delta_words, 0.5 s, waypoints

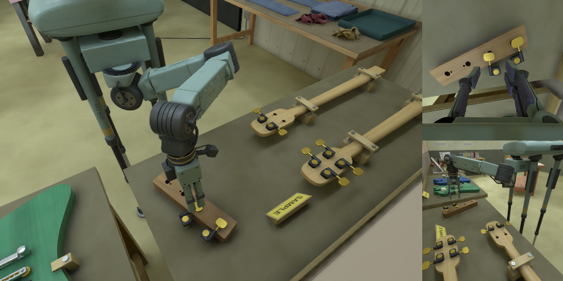R -58 540 312, 7 99 -9, 44 -11 -89, 50. Base. Camera 665, -1 73 69, 100 1 0

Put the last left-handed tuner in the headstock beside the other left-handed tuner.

R left 22 down 30 near 29 tipaway 5 ccw 7 tipleft 4 B500500500
